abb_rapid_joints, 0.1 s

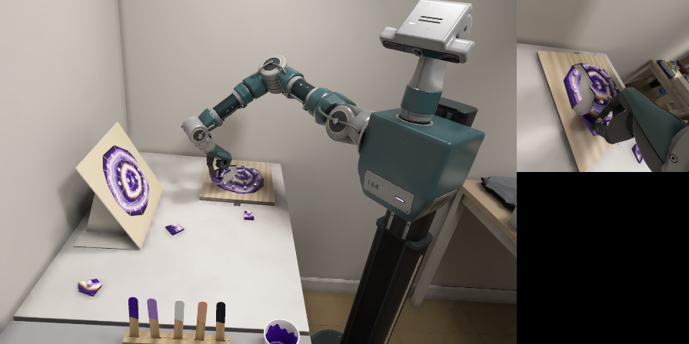R joints 17 102 -55 90 -85 89 -11, 204 -600 879, 1 -1 -100, -100 -3 -1, 1, tips 15 35 124, 16 57 125, 7 45 63, -10 42 56, -22 42 51. Torso joints 710. Base. Camera 805 391 1512, -55 -69 -47, -81 58 10
MoveAbsJ [16.9,101.6,-54.7,89.6,-84.7,89.1,-10.9], vmax, fine, tool0;
g_MoveTo 1.1;
Set_thumb [15.0,34.9,124.0];
Set_index [16.3,57.4,124.9];
Set_middle [6.8,44.6,62.7];
Set_ring [-9.7,41.9,56.3];
Set_little [-21.9,41.7,51.2];
Set_torso [710.0];
Set_base [0.0,0.0,0.0];

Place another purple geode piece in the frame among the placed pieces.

MoveAbsJ [15.8,104.7,-62.3,81.9,-72.3,84.9,-10.7], vmax, fine, tool0;
g_MoveTo 0.0;
Set_thumb [15.9,44.9,120.6];
Set_index [17.9,47.3,121.1];
Set_middle [6.8,44.0,63.2];
Set_ring [-9.8,42.0,56.2];
Set_little [-21.4,41.3,51.6];
Set_base [-0.1,-0.1,0.0];
